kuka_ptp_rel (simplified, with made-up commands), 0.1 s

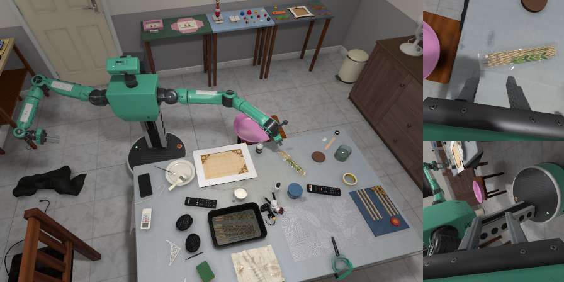R joints 49 108 -67 100 -22 94 -23, 319 -520 180, -11 88 -47, 6 -46 -88, 42. L joints 42 88 -33 53 -121 86 68, 360 971 163, -12 43 -89, 97 25 0, 46. Torso joints 506. Base. Camera 1402 511 1545, -61 0 -80, 2 100 -1

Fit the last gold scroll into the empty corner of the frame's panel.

R: PTP_REL {A1 -0.01, A2 0.01, A3 -0.07, A4 -0.07, A5 0.02, A6 0.05, A7 -0.11}
L: PTP_REL {A1 -0.11, A2 0.17, A3 -0.07, A4 0.23, A5 0.19, A6 -0.01, A7 0.15}
SET_base({forward 6.0, left 11.0, turn_left 0.00})
